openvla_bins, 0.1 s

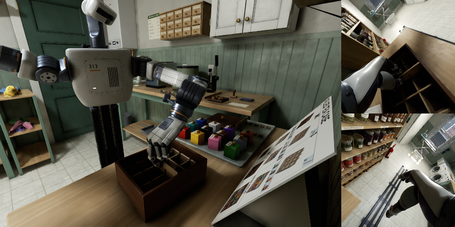R -495 -76 310, 1 95 32, -57 27 -78, 96, tips 15 -12 123, 21 106 124, 4 106 125, -13 107 122, -28 104 102. L -29 143 483, 2 96 28, 80 -18 57, 1, tips 15 -38 125, 25 -54 126, 6 -54 126, -10 -43 57, -22 -42 52. Base. Camera 376, -1 -95 -32

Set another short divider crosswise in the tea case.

128 128 128 128 128 128 255 128 128 128 128 128 128 128 128 128 128 128 128 128 128 128 128 130 129 128 128 128 0 128 128 128 128 128 128 128 128 128 128 128 128 128 128 128 128 128 128
